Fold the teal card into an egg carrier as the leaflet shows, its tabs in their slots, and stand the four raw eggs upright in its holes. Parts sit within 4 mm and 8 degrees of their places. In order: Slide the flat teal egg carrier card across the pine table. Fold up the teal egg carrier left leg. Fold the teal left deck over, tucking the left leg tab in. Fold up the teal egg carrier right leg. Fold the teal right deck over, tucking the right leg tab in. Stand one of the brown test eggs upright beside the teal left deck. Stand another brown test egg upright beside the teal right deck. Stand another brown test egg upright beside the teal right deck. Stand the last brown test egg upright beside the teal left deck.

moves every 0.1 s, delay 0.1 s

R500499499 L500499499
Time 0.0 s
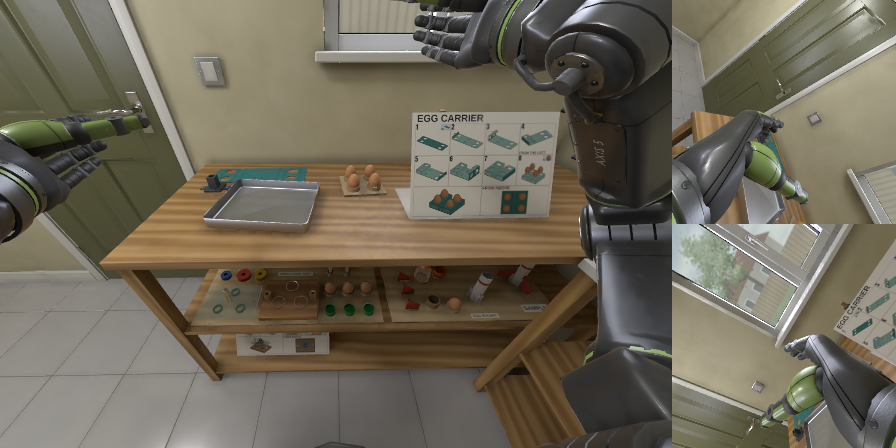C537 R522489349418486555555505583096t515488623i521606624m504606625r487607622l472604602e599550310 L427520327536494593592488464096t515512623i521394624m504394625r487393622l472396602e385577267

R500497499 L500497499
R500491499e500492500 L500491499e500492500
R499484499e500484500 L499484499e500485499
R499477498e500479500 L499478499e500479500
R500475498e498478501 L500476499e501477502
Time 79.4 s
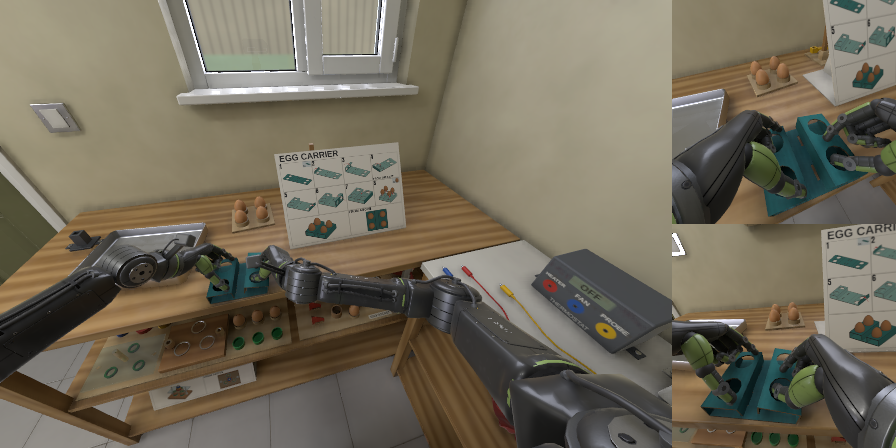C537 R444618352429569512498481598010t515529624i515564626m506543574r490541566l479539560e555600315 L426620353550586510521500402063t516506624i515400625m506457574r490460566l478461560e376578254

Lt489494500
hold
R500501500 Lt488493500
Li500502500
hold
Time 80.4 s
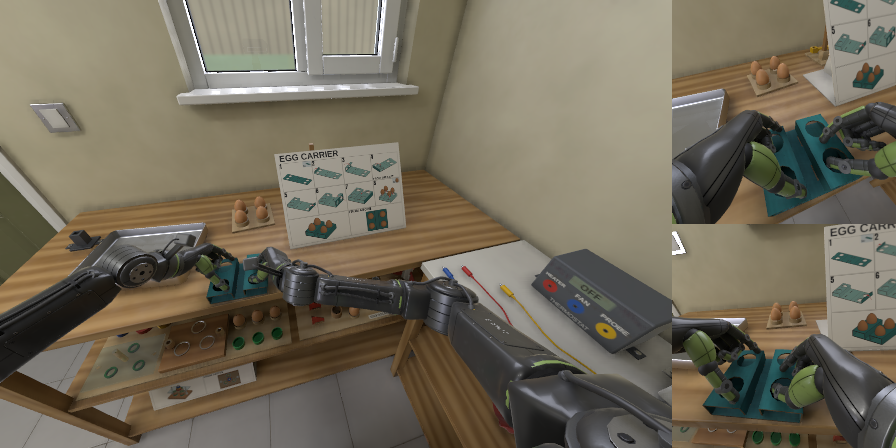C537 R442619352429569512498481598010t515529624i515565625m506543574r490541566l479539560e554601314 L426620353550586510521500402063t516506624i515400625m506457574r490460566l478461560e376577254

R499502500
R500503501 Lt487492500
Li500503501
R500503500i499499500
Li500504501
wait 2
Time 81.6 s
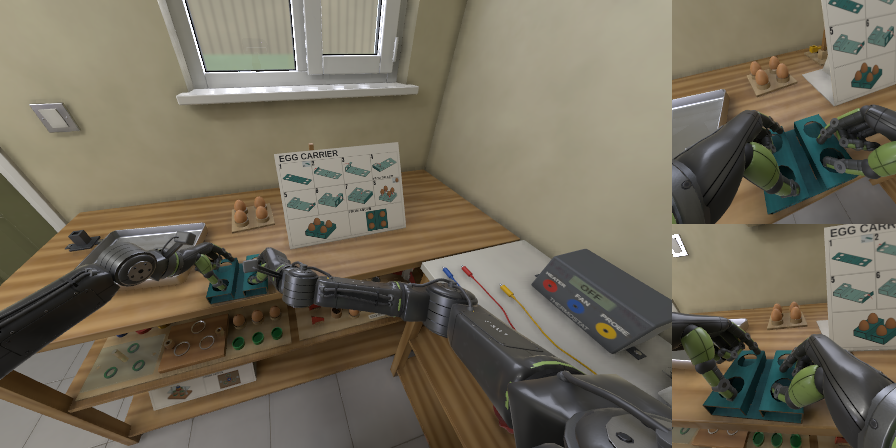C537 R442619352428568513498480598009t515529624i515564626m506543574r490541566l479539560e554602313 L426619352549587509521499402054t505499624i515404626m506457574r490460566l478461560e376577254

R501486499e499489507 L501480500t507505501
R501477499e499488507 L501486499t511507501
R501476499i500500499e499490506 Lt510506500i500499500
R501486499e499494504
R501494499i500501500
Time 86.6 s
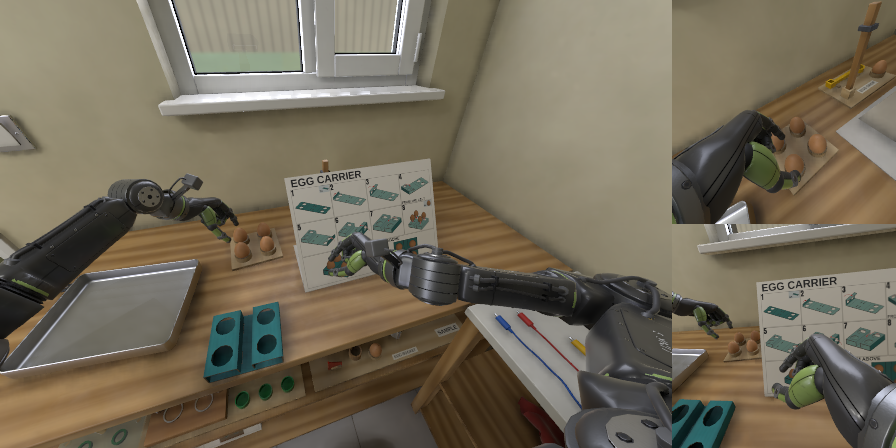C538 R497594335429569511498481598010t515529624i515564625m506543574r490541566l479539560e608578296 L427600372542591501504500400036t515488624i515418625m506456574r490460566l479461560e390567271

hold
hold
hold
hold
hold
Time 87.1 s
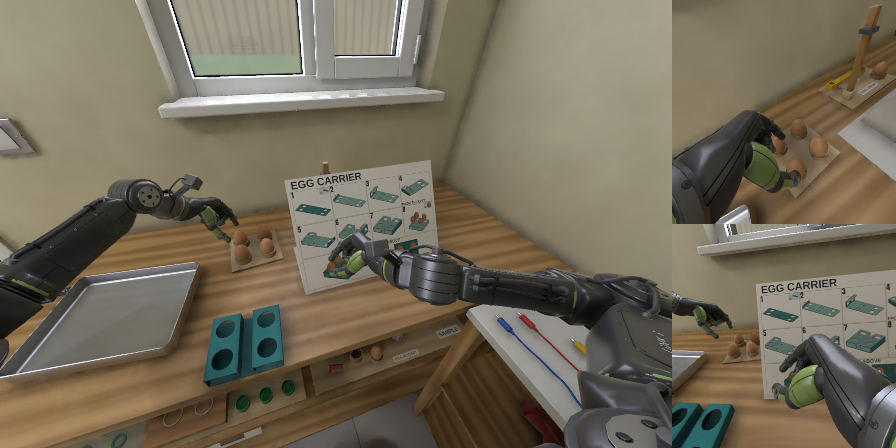C537 R496594336429569512498481598010t515529624i515564625m506543574r490541566l479539560e607578299 L427600372542591502504500400036t515488624i515418625m506456574r490460566l479461560e388567274

hold
hold
hold
hold
L496499510
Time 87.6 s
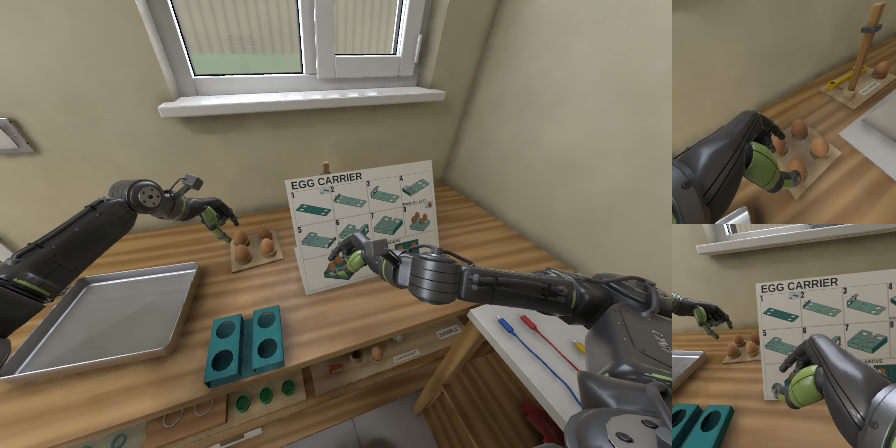C537 R496594336429569512498481598010t515529624i515564625m506543574r490541566l479539560e607578298 L427600372542591502504500400036t515488624i515418625m506456574r490460566l479461560e389568274

L491500523
L490503528
L490506528
L491510524501499500500
L494517515
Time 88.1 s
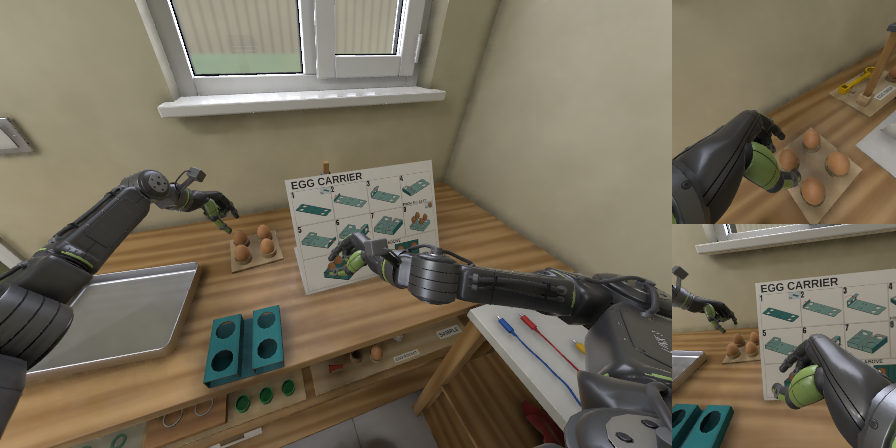C538 R496594336429569512498481598010t515529624i515564625m506543574r490541566l479539560e607578298 L422602385542591501504500400036t515488624i515418625m506456574r490460566l479461560e401566283

L496517507
L498510502
hold
L499499499500500500500
hold
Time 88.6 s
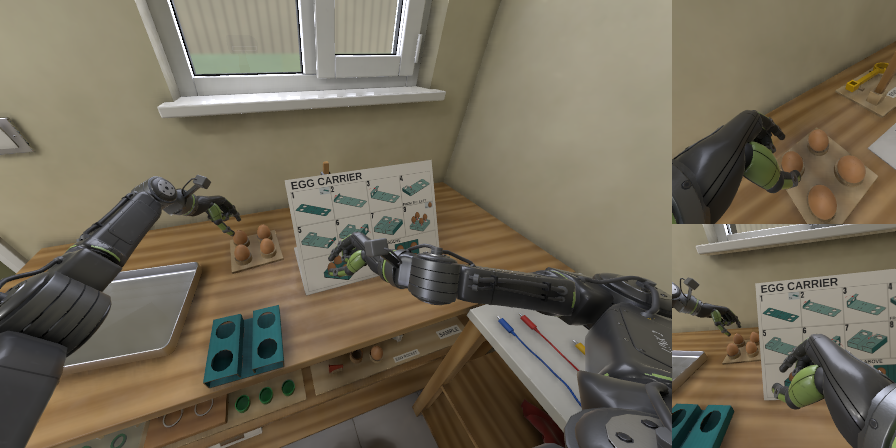C538 R496594336429569512498481598010t515529624i515564625m506543574r490541566l479539560e607578298 L421608389542591502504500400036t515488624i515418625m506456574r490460566l479461560e409566288

hold
hold
L501506497
L502513497
L501516497
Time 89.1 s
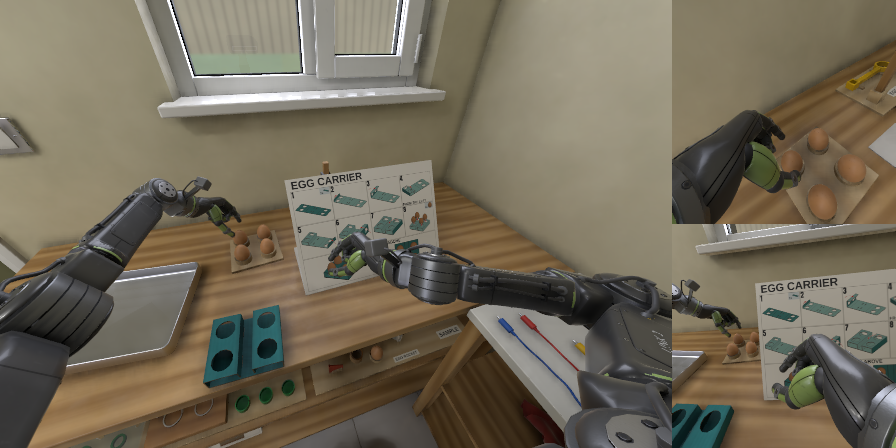C538 R496594336429569512498481598010t515529624i515564625m506543574r490541566l479539560e607578298 L421611388542591502504500400036t515488624i515418625m506456574r490460566l479461560e410566288

L501514498t500494500i500505500
L500514498
L500511499i500505500
L500506499t500496500i500505500
L500501498t500496500i500505500
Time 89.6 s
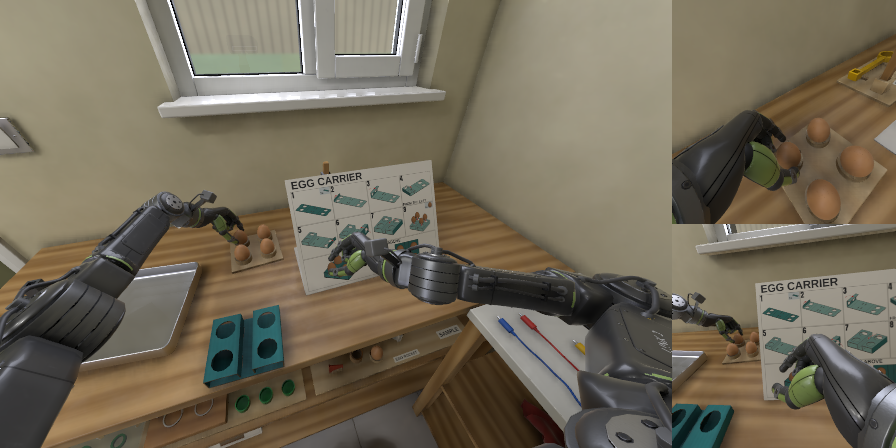C538 R496594336429569512498481598010t515529624i515564625m506543574r490541566l479539560e607578298 L422618388542591502504500400028t515482624i515423625m506456574r490460566l479461560e412570289

Li500505500
Lt500496500i500501500
Lt500496500
Lt499500500i500502500
Lt500496499i501507499m500500499r500500499l500500499
Lt500492498i501511498m500500497r500500497l500500497
L500497498t501489498i502513498l501500497
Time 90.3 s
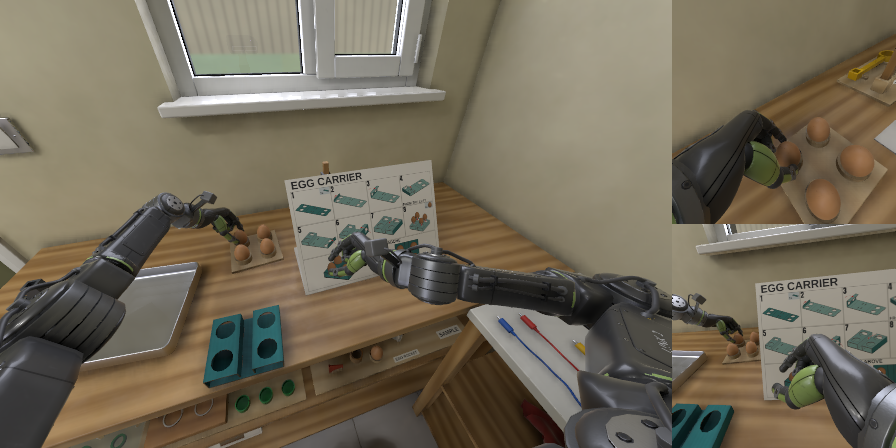C538 R496594336429569512498481598010t515529624i515564625m506543574r490541566l479539560e607578298 L421618388542591502504500400022t515479625i515426626m506456574r490460566l479461560e412571288

L500487498i501512498m500500497r500500497
L500476497t501489498i501512498m500500497r500500497l501499497
L501468494m500500497
L502468489500502500500m500500497r500500497e480489490
L504479477500504500500m500500497r500500497l500500498
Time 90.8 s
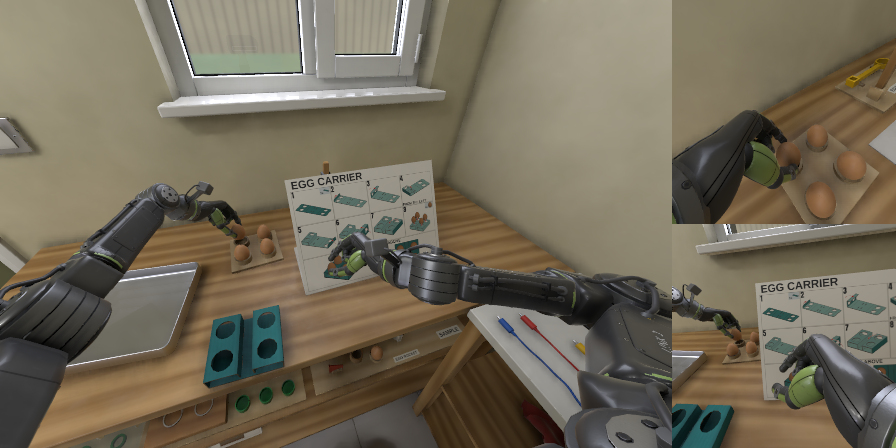C538 R496594336429569512498481598010t515529624i515564625m506543574r490541566l479539560e607578298 L422610387542591502505500400021t515478624i515428625m506456569r490460561l479460555e407568287

L507491465500506500500
L509497457500507500500m500500497r500499497l500500498
L511498454500508499500
L511499453500509499500
L511499452500509500500m500499498r500499499l500499499
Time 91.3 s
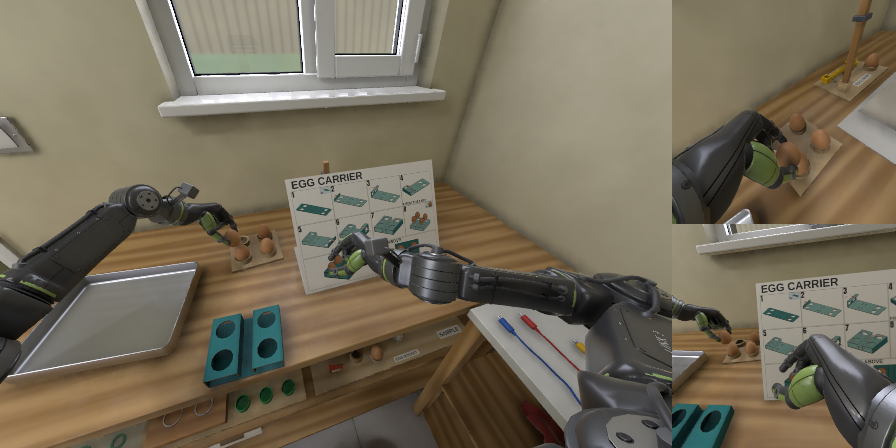C538 R496594336429569512498481598010t515529624i515564625m506543574r490541566l479539560e607578298 L426604369542591498494500400021t515478624i515428625m506456565r490459557l479460552e388570272

L511499452500509500500e478504469
L512499452500509499500e480500470
L511499453499509499500r499499499l500499499
L511500453499509500500
L512499453500509500500
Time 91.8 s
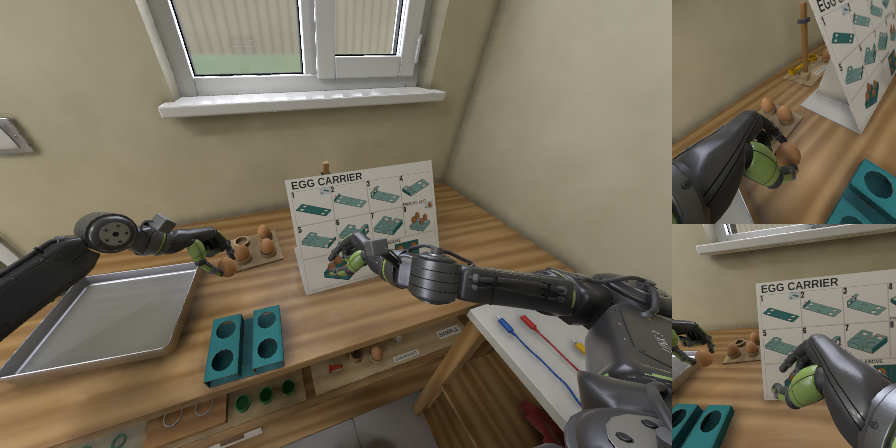C537 R496594336429569512498481598010t515529624i515564625m506543574r490541566l479539560e607578298 L432605343541591491478500403021t515478624i515428625m506455563r490458556l478459551e376572255

L512499453500509500500
L511499453500509500500
L511499453500509499500
L511499454500508499500
L511499455499508500500
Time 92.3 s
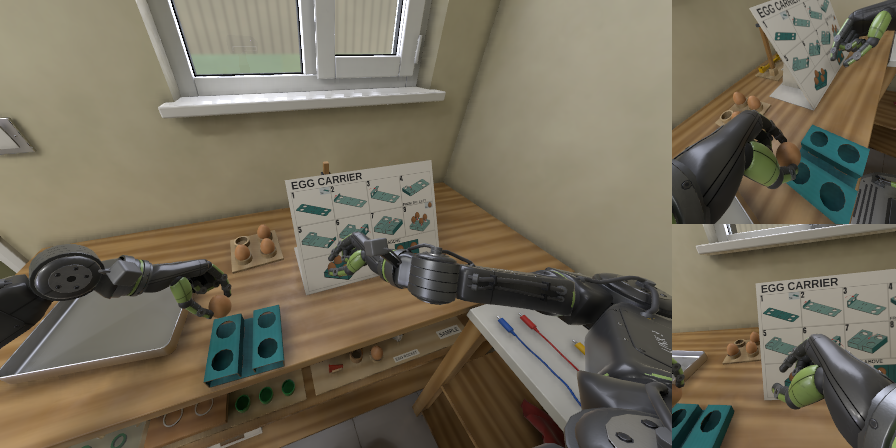C537 R496594336429569512498481598010t515529624i515564625m506543574r490541566l479539560e607579298 L438605317539591485462500407021t515478624i515428625m506455563r490458556l478458551e369572238

L510504462499507500500
L507511473e496495481
L504510484
L501503495500501500500
hold
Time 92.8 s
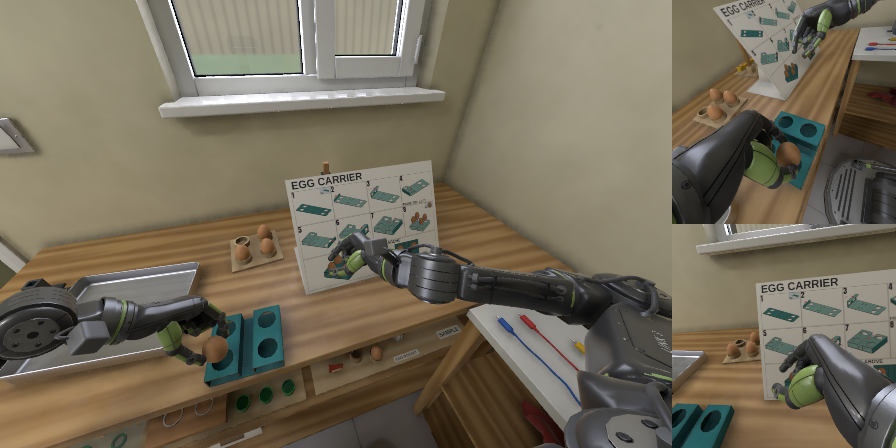C537 R496594336429569512498481598010t515529624i515564625m506543574r490541566l479539560e607579299 L442608299537591481454500411021t515478624i515428625m506455563r490458556l478458551e366570227

hold
hold
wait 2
L501500500
hold
L500499500
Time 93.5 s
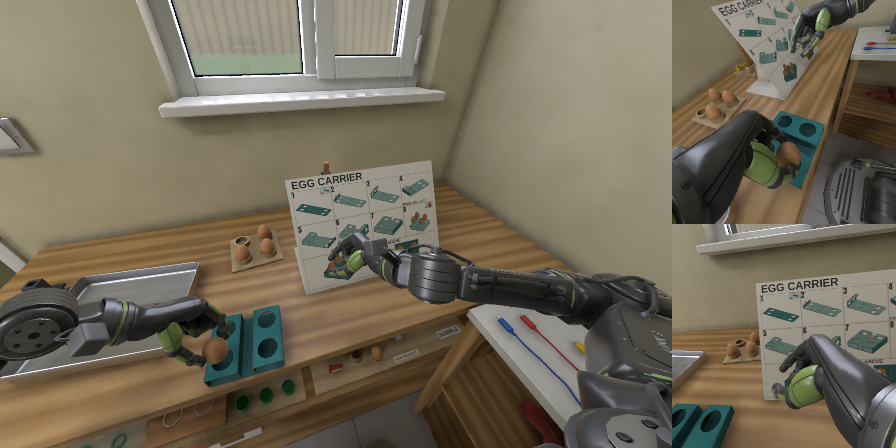C537 R496594336429569512498481598010t515529624i515564625m506543574r490541566l479539560e607579299 L442609299537591480453500412021t515478624i515428625m506455563r490458556l478458551e367570227

hold
hold
L500506499502500498500
L499514499503500497500
L499515499
L500513500
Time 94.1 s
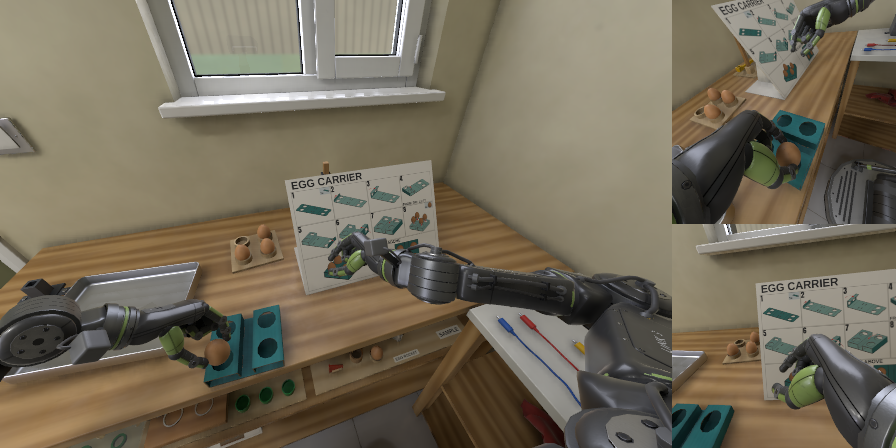C537 R496594336429569512498481598010t515529624i515564625m506543574r490541566l479539560e607579299 L442612299539590482453503412021t515478624i515428625m506455563r490458556l478458551e367571225

L501510500
L500508499t502488498r500499500
L500504499
hold
hold
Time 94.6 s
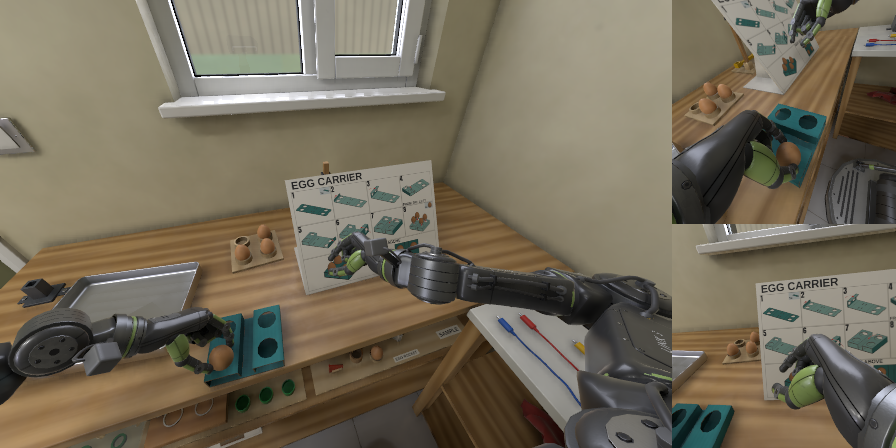C537 R496594336429569512498481598010t515529624i515564625m506543574r490541566l479539560e607579299 L442617299540590483453503412021t516478624i515428625m506455563r490457556l478458551e367573225

L500500500
L500501500
hold
L501501499
hold
hold
L500499500
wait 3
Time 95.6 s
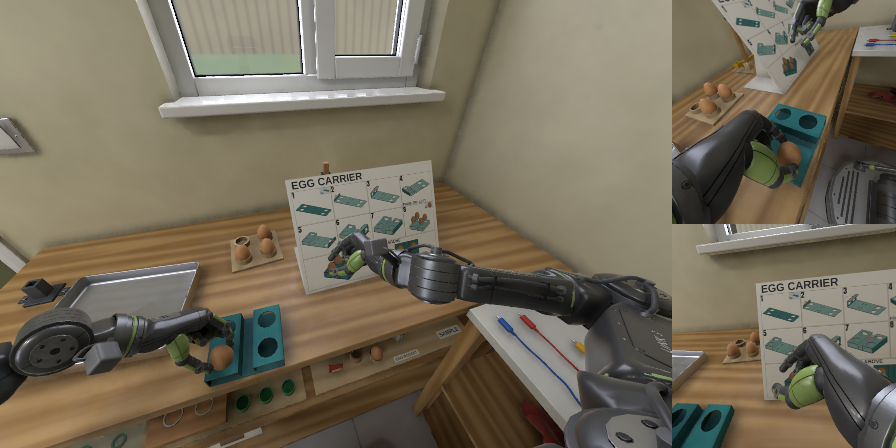C537 R496594336429569512498481598010t515529624i515564625m506543574r490541566l479539560e607579299 L442617300540590483453503412022t516479624i515427625m506455563r490457556l478458551e367573225

Lt500490498i501509498
Lt500496499i500504499
Lt500501500i500499500
Lt500503500i500497500
Lt500504500i500495500
Lt499506500i500494500m500501504r500501504l500501503
Li500497500m500502507
Lt499502500m500501509r500502507l501502506
Lt499503500i500498500r500500504l500501503
L501489499i500497500m500499504r500499503l500500503
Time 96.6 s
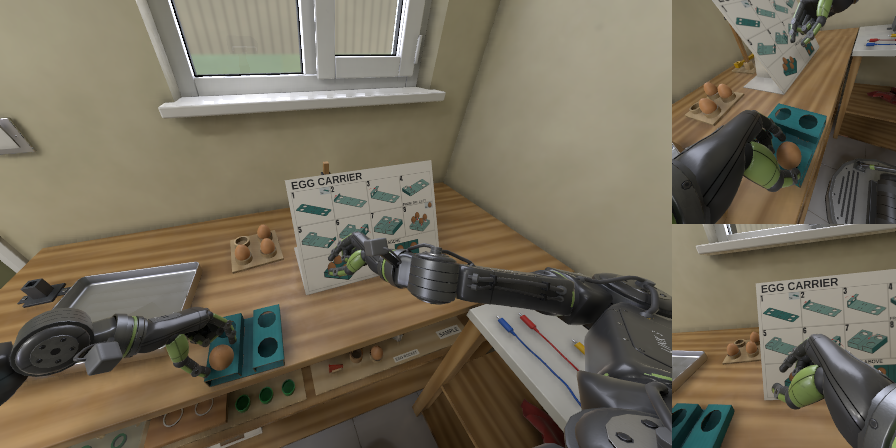C537 R496594336429569512498481598010t515529624i515564625m506543574r490541566l479539560e607579299 L442618300540590483453503412031t516485625i515421625m506457570r490459560l478459554e367573225

L501478499t500503500r500500502l500500502
L499472505501499500500m500500502
L497474514500498500500m500500501
L495483528499497500500r500501501l501500501
L493493541499495500500
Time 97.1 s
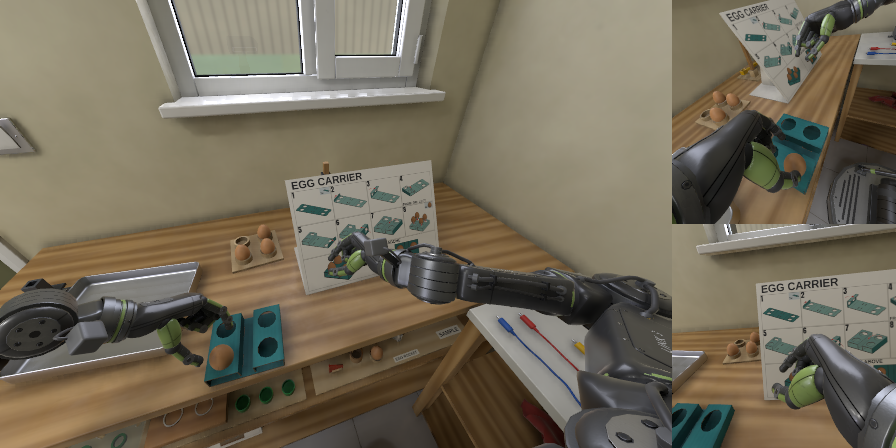C537 R496594336429569512498481598010t515529624i515564625m506543574r490541566l479539560e607579299 L441607303540590484455504411036t515488625i515419625m506457574r490459564l478460558e367571228

L491498548500494500500r500501501
L490499548500494500500r500500501l500501501
L490499548500494501500e511501533
L491499547500494501500
L491498547500494501500
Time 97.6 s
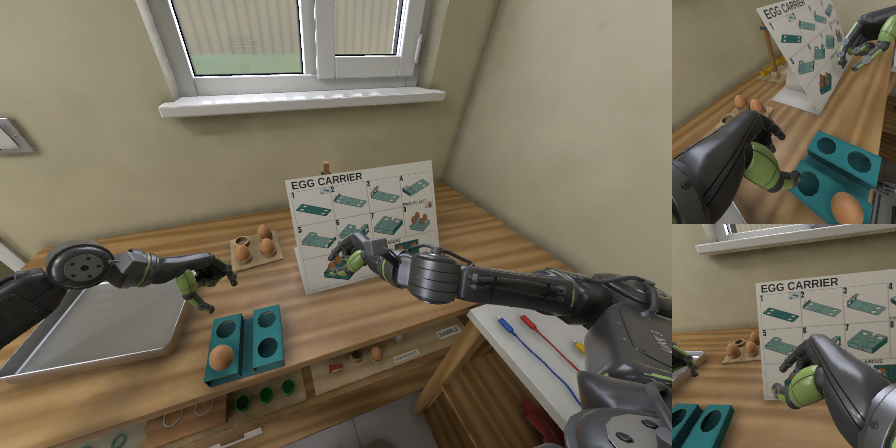C537 R496594336429569512498481598010t515529624i515564625m506543574r490541566l479539560e607579298 L437606328541590486464502407036t515488624i515419625m506456574r490460566l478461559e372574246

L491499547500494501500
L491499548500493501500
L491498547500493501500
L491498546500494501500
L491499545500494501500
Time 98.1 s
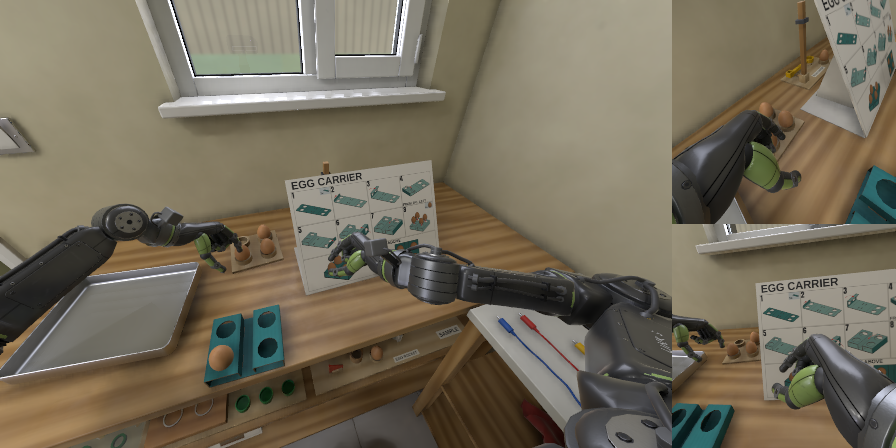C537 R496594336429569512498481598010t515529624i515564625m506543574r490541566l479539560e607579298 L432606354542590489475500403036t515488624i515419625m506456574r490460566l478461559e383574264

L493504535
L495508524501498500500
L497506512
hold
L499499499
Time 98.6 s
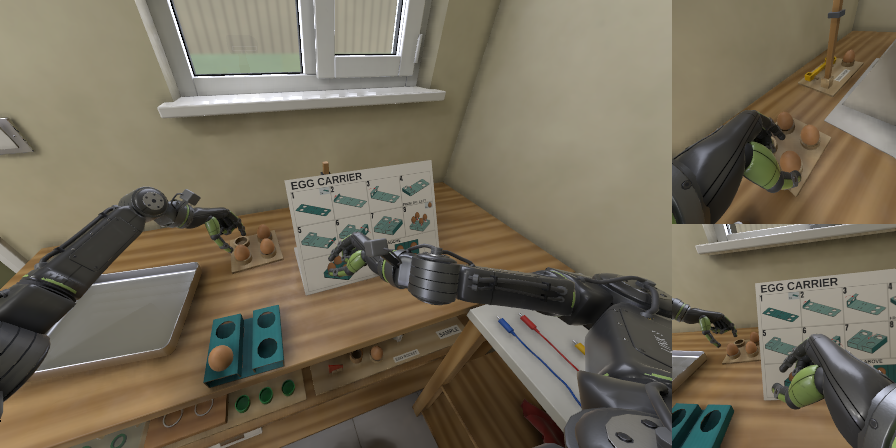C538 R496594336429569512498481598010t515529624i515564625m506543574r490541566l479539560e607578298 L428608371542590491481499402036t515488624i515419625m506456574r490460566l478461559e394573277

hold
L500500499
L500505500
L500511500501500501500e500501500
L500515500e501504500
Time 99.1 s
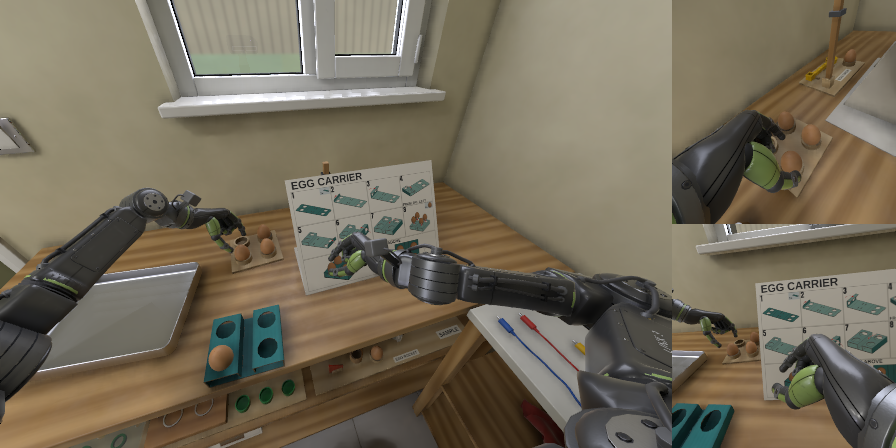C537 R496594336429569512498481598010t515529624i515564625m506543574r490541566l479539560e607579298 L428610372542591492481500402036t515488624i515419625m506456574r490460566l478461559e394573277

L499515499t500497500i500504500
L500515499t500495500i500505500
L500513499i500505500
L500508499t500496500i500505500
Lt500496500i500505500
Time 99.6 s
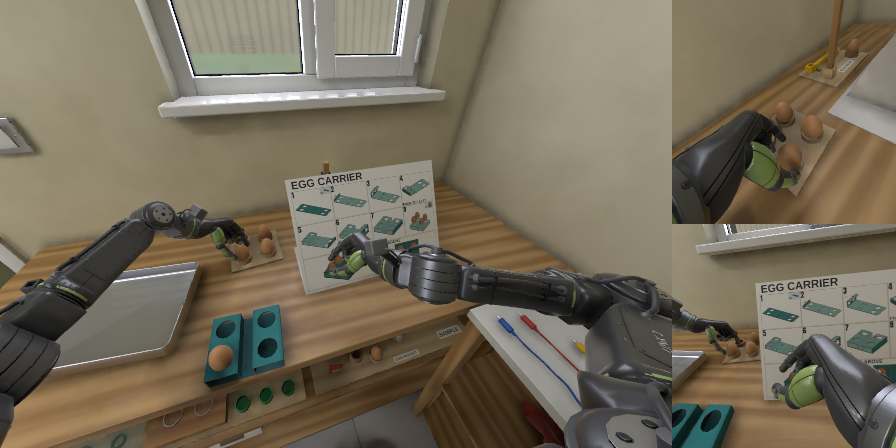C538 R496594336429569512498481598010t515529624i515564625m506543574r490541566l479539560e607578298 L428618372541591492481501402030t515484625i515423625m506456574r490460566l478461559e395576277

Lt500496500i500505500
Lt500496500i500505500
Lt500495500i500501500
Lt500497499i500504499
Lt500493498i501508498m500500498r500500498l501499498
Lt500489498i501512498m500500497r500500497
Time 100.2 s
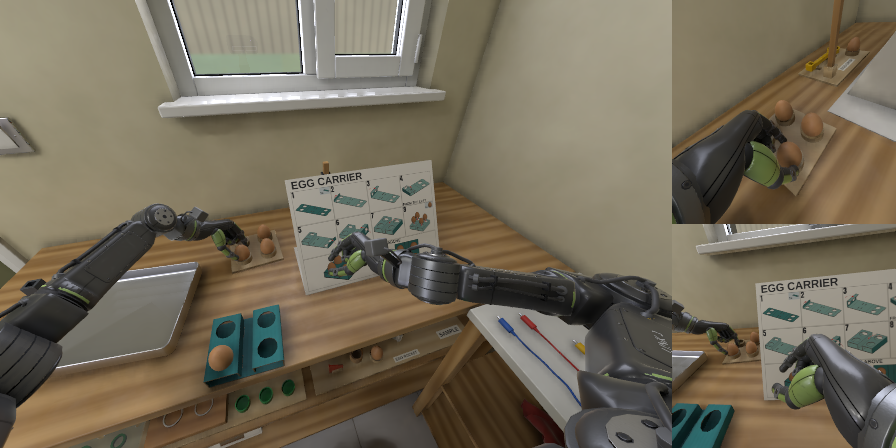C538 R496594336429569512498481598010t515529624i515564625m506543574r490541566l479539560e607578298 L428619372541591493481501402023t515480625i515427626m506456574r490460566l478461559e395577277

L500498499m500500497l501499497
L500490499i501512498m500500497r500500497
L500478498t501489498m500500497r500500497l500500498
L500470498m500500497l500500498
L500467498m500500497r500500497l500500498
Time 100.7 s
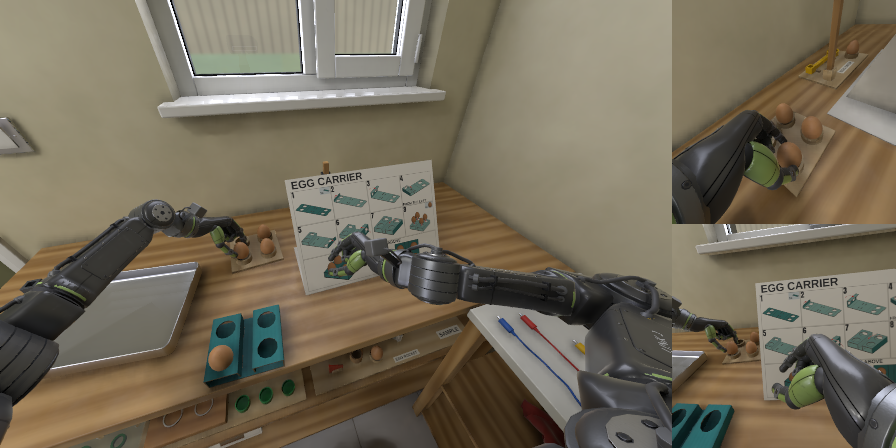C538 R496594336429569512498481598010t515529624i515564625m506543574r490541566l479539560e607578298 L428615372541591492481501402022t515480624i515429625m506456570r490460562l479460556e395575277

L505472489500501500500
L511478478500503500500m500500497r500499497l500499498
L516488467499505500500e481497482
L520495460499505500500m500500497r500499498l500499498
L522499458500506500500
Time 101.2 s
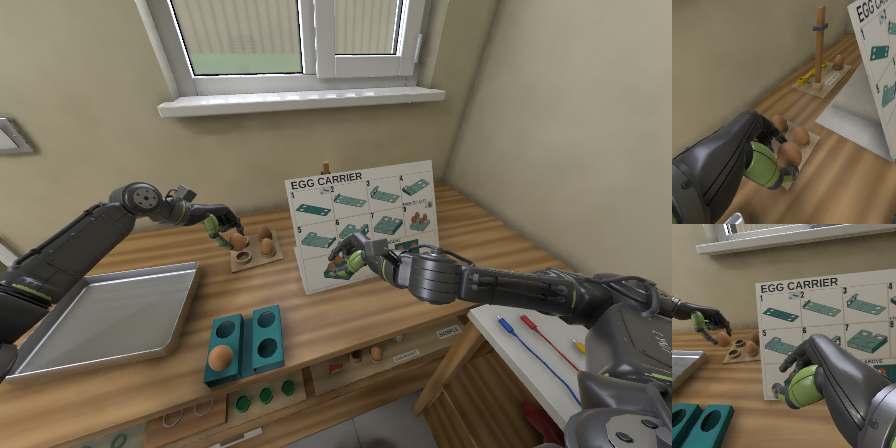C538 R496594336429569512498481598010t515529624i515564625m506543574r490541566l479539560e607578298 L433602363540591491477500403022t515480624i515429625m506456565r490459558l478459553e388570272

L523500457500506500500
L522499458500506500500m500499499r500499499l500499499
L522500457499507500500
L523500457499507499500e488501481
L523500457500506499500e489499482
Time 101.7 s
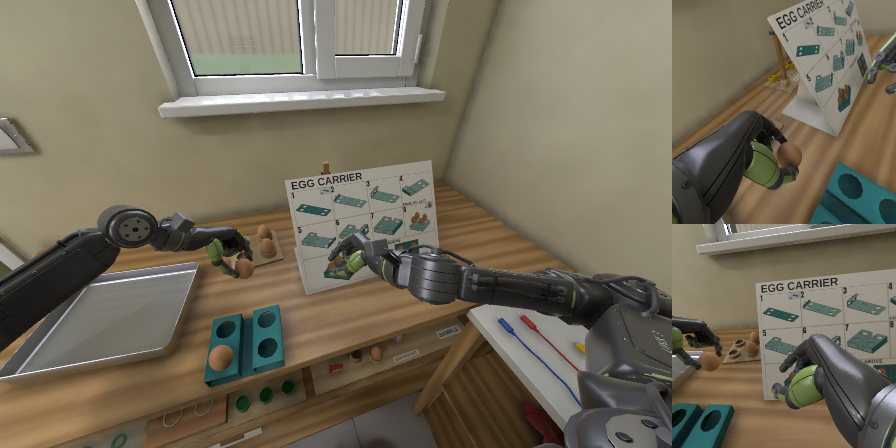C537 R496594336429569512498481598010t515529624i515564625m506543574r490541566l479539560e607579298 L445602340538591487466500406022t515480624i515429625m506455563r490458556l478458551e379573260

L522500458500506500500e491500484
L522500458499506500500e493500487
L522499458499506500500
L522499459499506500500
L518500466500505500500
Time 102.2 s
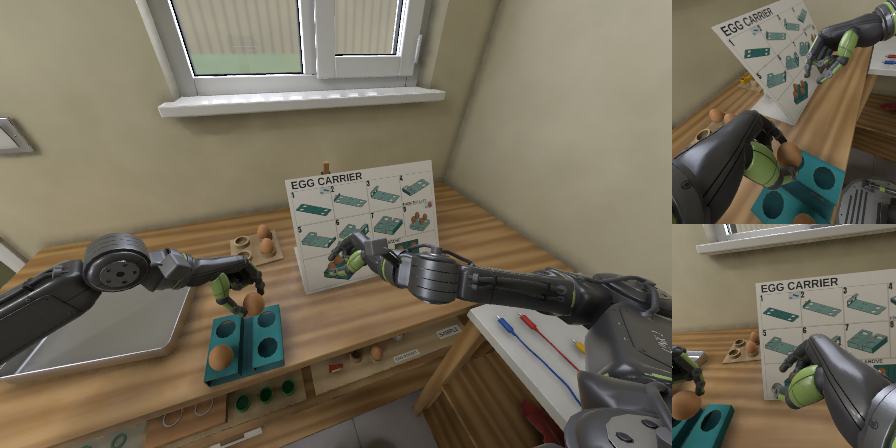C537 R496594336429569512498481598010t515529624i515564625m506543574r490541566l479539560e607578298 L457602317537591482456500410023t515480624i515429625m506455563r490458556l478458551e374572251

L514500473500504500500
L508499484
L503499494
hold
hold
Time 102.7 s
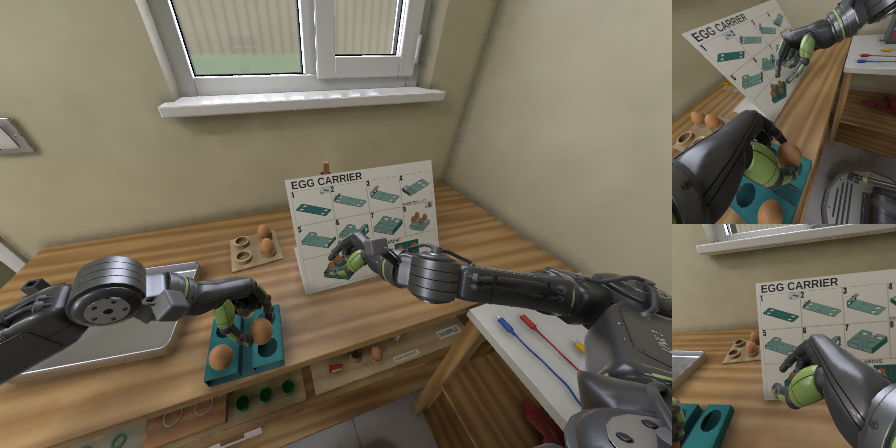C537 R496594336429569512498481598010t515529624i515564625m506543574r490541566l479539560e607578299 L463602305536591480451500413023t515480624i515429625m506455563r490458556l478458551e373573249

L499508500501501499500
L499517500503501499500
L499522500503500499500
L499523500503500500500
L499520500
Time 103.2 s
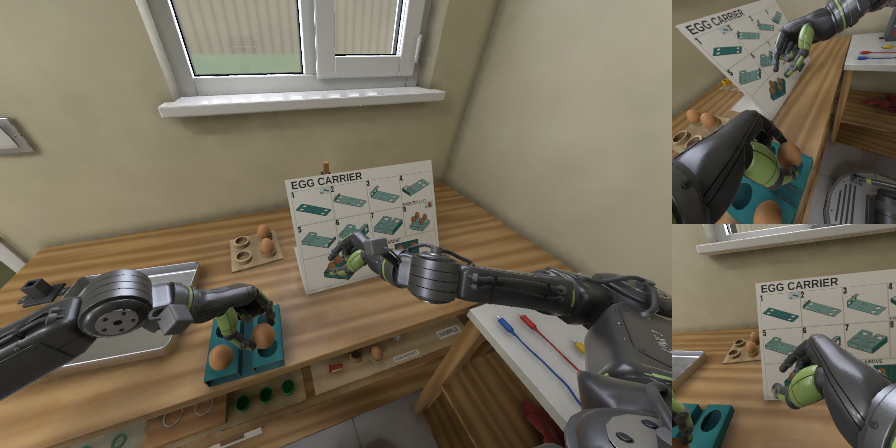C537 R496594336429569512498481598010t515529624i515564625m506543574r490541566l479539560e607578298 L463609305537591482450503413023t515480624i515429625m506455563r490458556l478458551e373576247

L500516499
L500512499
L500509499
L500504499
hold
